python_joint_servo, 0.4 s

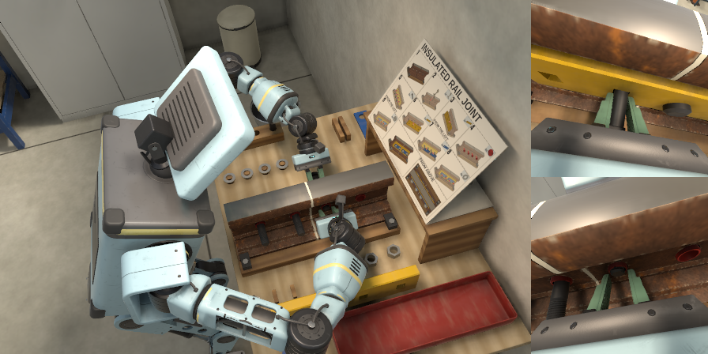R joints 108 38 -99 96 -53 35 -58, 514 -23 97, 0 81 -58, 100 1 0, 30. L joints 115 42 -104 100 -60 40 -49, 512 66 103, 1 -71 -70, -100 -2 1, 23. Torso joints 408. Base. Camera 292 -763 1316, 5 61 -79, 97 -23 -12
right.servo_j([1.880, 0.667, -1.723, 1.684, -0.931, 0.620, -1.019])
right.gripper.move(0.030)
left.servo_j([2.008, 0.732, -1.808, 1.748, -1.041, 0.698, -0.855])
left.gripper.move(0.023)
torso.move(0.408)
base.move(0.000, 0.000, 0.000)

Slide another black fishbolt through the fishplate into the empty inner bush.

right.servo_j([1.879, 0.667, -1.722, 1.683, -0.930, 0.620, -1.020])
left.servo_j([2.006, 0.732, -1.807, 1.745, -1.040, 0.700, -0.857])
left.gripper.move(0.052)
